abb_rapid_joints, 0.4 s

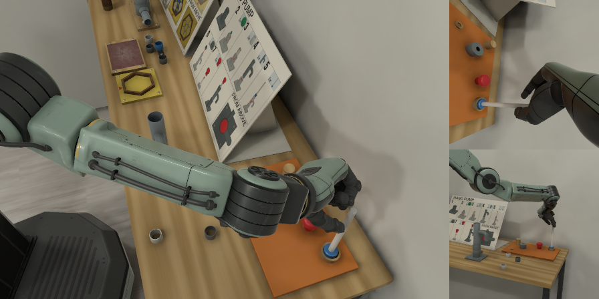R joints 17 44 43 49 -58 -119, 860 -103 173, 62 -14 -78, 29 96 6, 13, tips 20 34 149, 21 79 150, 8 52 90, -14 48 80. Torso joints 745. Base. Camera 668 -426 745, -2 63 -78, 100 4 0
MoveAbsJ [17.5,43.9,42.9,49.3,-58.1,-119.3], vmax, fine, tool0;
g_MoveTo 12.6;
Set_thumb [19.9,33.9,149.0];
Set_index [20.6,78.6,149.9];
Set_middle [7.9,52.5,89.7];
Set_ring [-13.9,48.3,79.6];
Set_torso [745.0];
Set_base [0.0,0.0,0.0];

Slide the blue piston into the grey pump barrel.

MoveAbsJ [17.3,48.7,32.7,51.9,-54.6,-124.1], vmax, fine, tool0;
g_MoveTo 0.2;
Set_thumb [19.2,42.3,149.0];
Set_index [21.6,69.2,150.6];
Set_middle [7.8,52.5,89.2];
Set_ring [-13.4,48.4,79.5];
